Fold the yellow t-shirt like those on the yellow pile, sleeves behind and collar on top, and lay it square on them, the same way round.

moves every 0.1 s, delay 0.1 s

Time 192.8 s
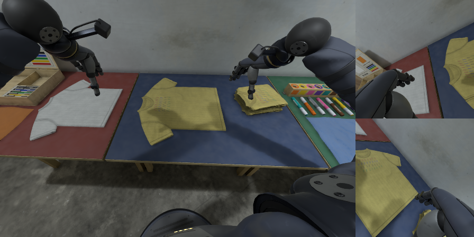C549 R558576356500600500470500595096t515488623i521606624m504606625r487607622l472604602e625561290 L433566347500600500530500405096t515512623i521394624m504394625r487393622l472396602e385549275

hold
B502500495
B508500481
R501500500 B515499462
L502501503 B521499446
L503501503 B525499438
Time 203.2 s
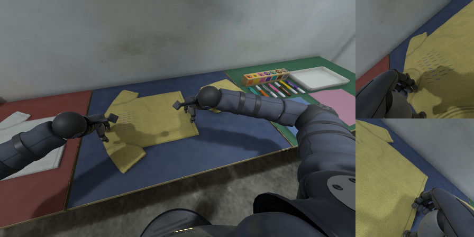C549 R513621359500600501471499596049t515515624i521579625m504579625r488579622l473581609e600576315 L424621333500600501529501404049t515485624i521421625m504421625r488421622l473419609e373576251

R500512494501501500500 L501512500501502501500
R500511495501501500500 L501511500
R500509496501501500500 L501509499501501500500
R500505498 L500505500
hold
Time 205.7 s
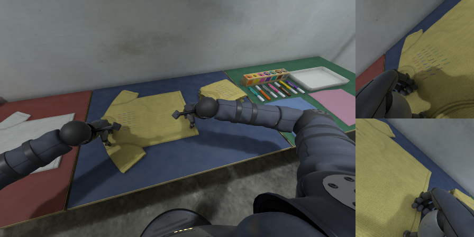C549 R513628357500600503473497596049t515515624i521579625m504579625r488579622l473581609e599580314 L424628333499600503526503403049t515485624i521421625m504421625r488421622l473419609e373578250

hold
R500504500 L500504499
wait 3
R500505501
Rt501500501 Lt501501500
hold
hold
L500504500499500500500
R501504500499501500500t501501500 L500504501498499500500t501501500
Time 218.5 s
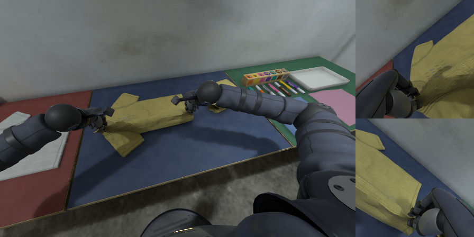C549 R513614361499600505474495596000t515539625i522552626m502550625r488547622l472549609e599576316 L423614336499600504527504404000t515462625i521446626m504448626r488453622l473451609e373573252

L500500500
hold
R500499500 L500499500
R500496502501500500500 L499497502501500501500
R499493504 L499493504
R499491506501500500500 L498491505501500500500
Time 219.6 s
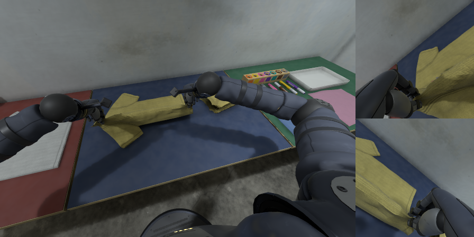C549 R512606365498600508474491596000t515539625i522552626m502550625r488547622l472549609e597574318 L421606341498600508527508404000t515462625i521446626m504448626r488453622l473451609e373571254

R497484509502500501500e496491505 L497484510502500500500
R498484510502500500500 L498484509502500500500
R498484510502500500500 L498485509502500501500
R498484510502500501500 L498484510502500501500
R498485509502500501500 L497484510503500501500
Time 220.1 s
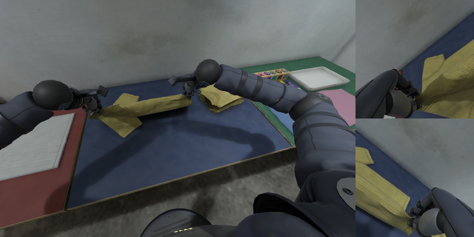C549 R510598371497599512474488596000t515539625i522552626m502550625r488547622l472549609e595570320 L420598346497599511526512404000t515462625i521446626m504448626r488453622l473451609e374567257

R497485509502500501500 L497485509
R497485509502500500500 L498486509502501501500
R498486509502500500500 L498486509502500500500
R499487508502500501500 L498487508502500500500
R498489507502500501500 L498488507
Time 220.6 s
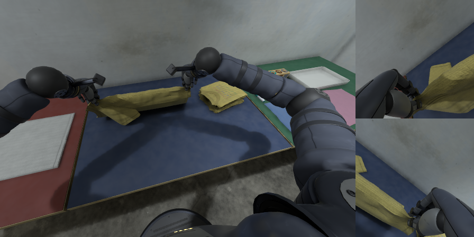C549 R509590376496599515474484595000t515539625i522552626m502550625r488547622l472549609e592568322 L419590351496599515526516405000t515461625i521446626m504448626r488453622l473451609e375565260

R498490506 L498490506502500501500
R499492505501500500500 L499492505
R500495503
R500498501 L500498500
hold
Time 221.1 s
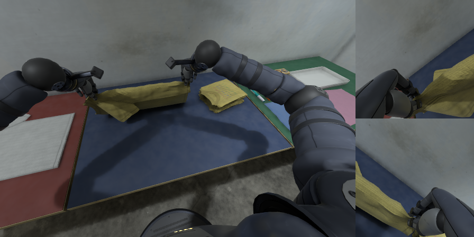C549 R508586379496598517474483595000t515539625i522552626m502550625r488547622l472549609e591566324 L418586354495598517526518405000t515461625i521446626m504448626r488453622l473451609e376563262

hold
hold
hold
L500500500
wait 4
R499504504501500501500 L498505504501500500500
R498509509503500501500 L497510509502500500500
R498512510503500501500 L497512510503500500500
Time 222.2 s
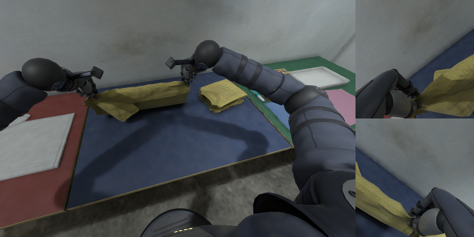C549 R508587379495598517474482595000t515539625i522552626m502550625r488547622l472549609e591567324 L418587355495598518526518405000t515461625i521446626m504448626r488453622l473451609e376563262

R498512507503500501500 L498511508503500501500
R498511504503500501500 L498511504503500501500
R499510502503500501500 L499510501504500501500
R500511499504500501500 L499510499504500501500
R501511497504501501500 L500511497503500501500
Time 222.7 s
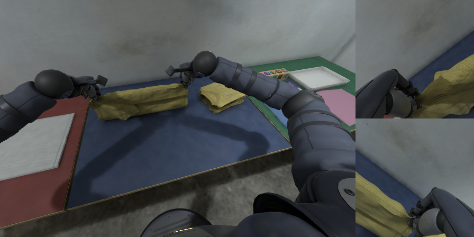C549 R506593383493597523474476594000t515539625i522552626m502550625r488547622l472549609e591570323 L416593358494597523526524406000t515461625i521446626m504448626r488453622l473451609e376567261

R502510496503501501500 L502510495503500501500
R502508494503500501500 L502509494504500501500e497503493
R503507492504500501500 L502508492504500501500
R503507490 L502506490503500501500
R504506488503500500500 L504505488503500500500
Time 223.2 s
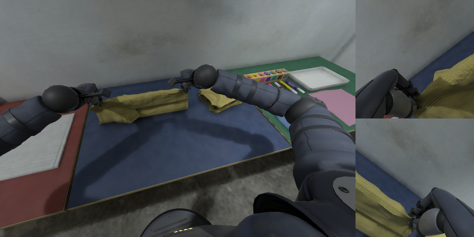C549 R507598381492595529475470592000t515539625i522552626m502550625r488547622l472549609e594574320 L417598356492595529525530408000t515461625i521446626m504448626r488453622l473451609e375570258

R504505487503500501500e509500494 L504505487503500500500
R504505486503500501500 L504505486503500501500
R505504485503500501500 L505505485502500501500
R505505485 L504505486502500501500
R505505486502500500500 L504506486502500501500
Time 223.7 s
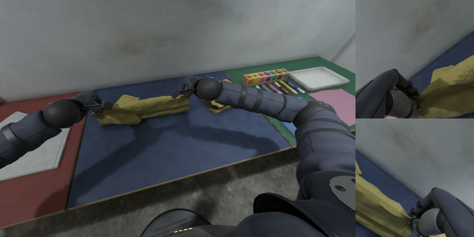C549 R509601374491593534476464590000t515539625i522552626m502550625r488547622l472549609e599575316 L419601349491594534525535410000t515461625i521446626m504448626r488453622l473451609e373573253

R504506487503500500500 L504506487502500501500
R504507488503500501500 L504506488502500500500
R504508489502500501500 L503507488503500500500
R503508489502500500500 L503508488503500501500
R503508488502500500500 L503508488502500501500
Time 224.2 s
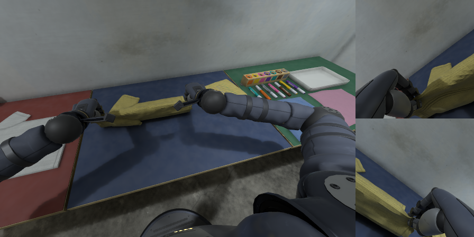C549 R512604367489592539476460589000t515539625i522552626m502550625r488547622l472549609e603577313 L421604343490592538524540412000t515461625i521446626m504448626r488453622l473451609e372576248

R503507490502500501500 L503507490
R502504494 L502505494501500500500
R501501498 L501502498
hold
hold
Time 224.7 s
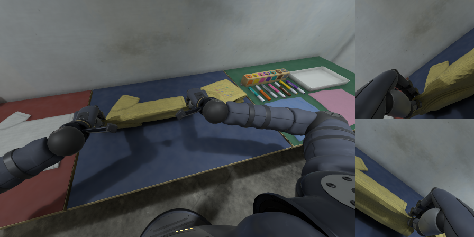C549 R513607363489591541477457587000t515539625i522552626m502550625r488547622l472549609e605578310 L423607339489591541524542413000t515461625i521446626m504448626r488453622l473451609e371578245

hold
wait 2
R501507497501500500500 L501506497501500501500e499499499
R502513494 L502512494e500503497
R503515492502499500500 L503514492501500501500e500506494
R503514492 L502514492501500500500
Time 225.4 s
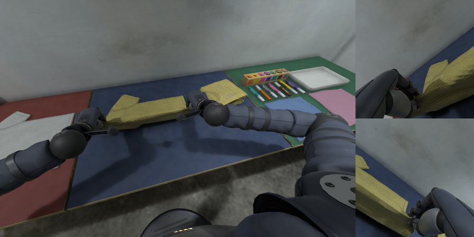C549 R513610362489590541477457587000t515539625i522552626m502550625r488547622l472549609e605579309 L423609338488590542524543413000t515461625i521446626m504448626r488453622l473451609e371578244

R503513492502500500500 L502514491502500500500
R503513491 L502513491
R503511491502500501500 L503511491502500501500
R503510490502500501500 L503510490502500501500
R503509489502500501500 L504509488502500501500
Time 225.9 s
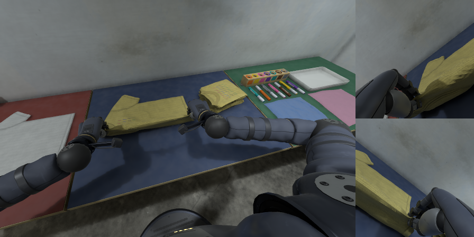C549 R515617358488589545476454585000t515539625i522552626m502550625r488547622l472549609e607582306 L424617333488589544523546414000t515461625i521446626m504448626r488453622l473451609e372582241

R504508488502500500500 L503508488502500500500
R504508487502500500500e504501495 L504507487503500500500
R504507486503500501500 L504507486503500501500
R505506487 L504507486
R505506487502500500500 L504506487501500501500
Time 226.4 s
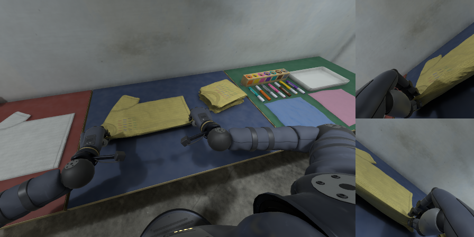C549 R516621351487587548477450583000t515539625i522552626m502550625r488547622l472549609e610584302 L426621327487587548523550417000t515461625i521446626m504448626r488453622l473451609e372586236

R503505489 L503505489501500500500
R503504490501500500500 L502504490502500500500
R503504491 L503504490e500501497
R503504490 L503504491
R503504491501500501500 L503504492
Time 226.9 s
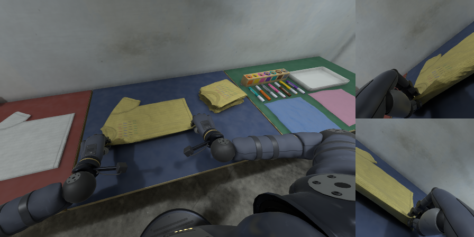C549 R518623345487585550477448582000t515539625i522552626m502550625r488547622l472549609e612585299 L428623321486585551522552418000t515461625i521446626m504448626r488453622l473451609e372587233

R503504492 L503504492
R502504492 L502503492
R502503493 L501503493
L501502496501500501500
hold
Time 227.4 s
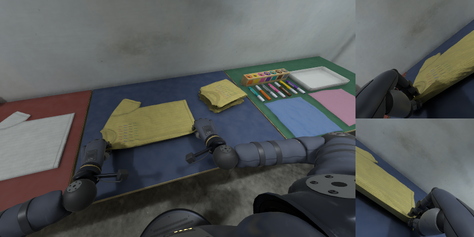C549 R520625341486585551477447582000t515539625i522552626m502550625r488547622l472549609e613586297 L430625317486585551522552418000t515461625i521446626m504448626r488453622l473451609e372588231

L500500500
hold
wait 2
Rt505539479i497476488 L500500500500500499500t505462479i498524489
R500499500500501500500t503527487i498487494m503496497r500504500l498506501 Lt503473487i499515493m500504496r499494501l498494501
Rt501502497i499505499m502511500r498518501l498516502 L499500500499499499500t501498497i500493500m500490499r499485501l498483502
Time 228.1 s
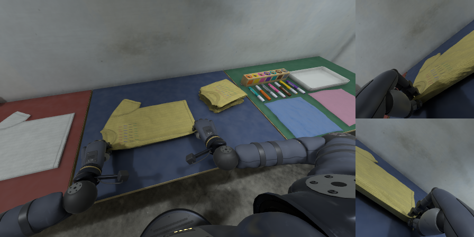C549 R520625341486585551477447582000t515540625i521552626m502550625r488547622l472549609e613586297 L430625316486585551522553418000t516461625i521445627m504448626r488453622l473451609e372588231

R500499500t500483500i500517500m501519500r499523500l499522501 L499499500t499516500i499489499m500483500r499477500l499476501
R500499500499500499500t500479500i499519499m501516499r500518500l501517500 Lt500521500i500482499m501486500r500483499l501481499
Rt500479501i499518499m501516500r501509499l501508499 Lt499522501i500484499m500487500r501492499
R500498499499500500500t500491500i500507499m501507500r501505499l502506499 L500499499499500500500t500509500i500491500m500494500r501494499l501496499
Rt500498500 L500498499i500498500
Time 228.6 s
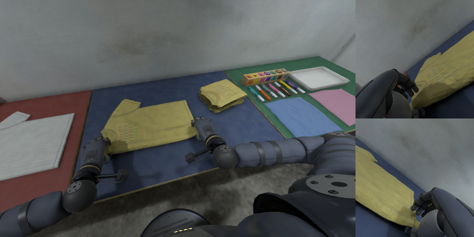C549 R520625341487585550478448582036t515521624i521573625m504571625r487570622l471571610e612586297 L429625316486585550523552418036t515479624i521427625m504429625r487431622l472426609e372588231

R500498499499500500500t500501500 L500498499499500500500t500499500
R501497499498500499500 L501497499499501500500
R501495499498500499500 L500495498498501499500
R501494499498500500500 L500494498497500499500
R501494498498500500500 L500494498497500499500
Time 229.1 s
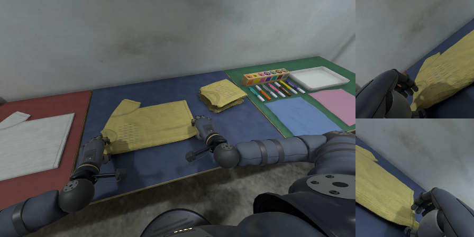C549 R520623340488587548477451584037t515521624i521573625m504573625r487573621l473575609e613585297 L429623315487587548523549416037t515479624i521427625m504427625r487427621l472425609e371587231

R501493499497500499500 L500493499497500499500
R501492499497500499500 L499492499497500499500
R501491500497500499500 L500491500497500499500
R500493501497500499500e500492505 L500490500496500499500
R500495501497500499500 L500489500496500499500
